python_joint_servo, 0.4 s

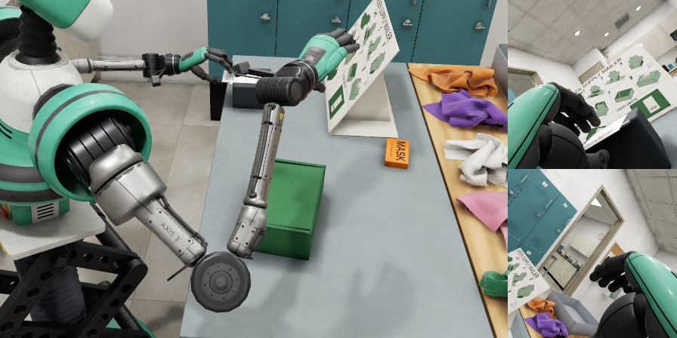R joints 25 52 10 131 51 -50 18, 537 -250 1173, 73 24 -64, 61 20 77, 78, tips 15 0 124, 21 93 126, 4 93 125, -12 93 122, -28 95 107. L joints 43 49 -43 61 -4 43 62, 658 293 881, 65 -55 -53, -41 33 -85, 29, tips 15 -25 125, 21 -69 125, 4 -69 125, -12 -69 121, -27 -71 109. Torso joints 234. Base. Camera -246 -1012 1719, 49 63 -60, 80 -60 2
right.servo_j([0.436, 0.916, 0.169, 2.278, 0.886, -0.871, 0.312])
right.gripper.move(0.078)
right.move_thumb(0.015, 0.000, 0.124)
right.move_index(0.021, 0.093, 0.126)
right.move_middle(0.004, 0.093, 0.125)
right.move_ring(-0.012, 0.093, 0.122)
right.move_little(-0.028, 0.095, 0.107)
left.servo_j([0.742, 0.853, -0.743, 1.067, -0.069, 0.750, 1.079])
left.gripper.move(0.029)
left.move_thumb(0.015, -0.025, 0.125)
left.move_index(0.021, -0.069, 0.125)
left.move_middle(0.004, -0.069, 0.125)
left.move_ring(-0.012, -0.069, 0.121)
left.move_little(-0.027, -0.071, 0.109)
torso.move(0.234)
base.move(0.000, 0.000, 0.000)

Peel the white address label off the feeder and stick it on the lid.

right.move_index(0.021, 0.093, 0.125)
right.move_ring(-0.012, 0.094, 0.122)
right.move_little(-0.027, 0.095, 0.107)
left.servo_j([0.741, 0.858, -0.742, 1.072, -0.068, 0.749, 1.081])
left.move_thumb(0.015, -0.024, 0.124)
left.move_middle(0.004, -0.070, 0.125)
left.move_ring(-0.012, -0.070, 0.121)
left.move_little(-0.027, -0.072, 0.109)
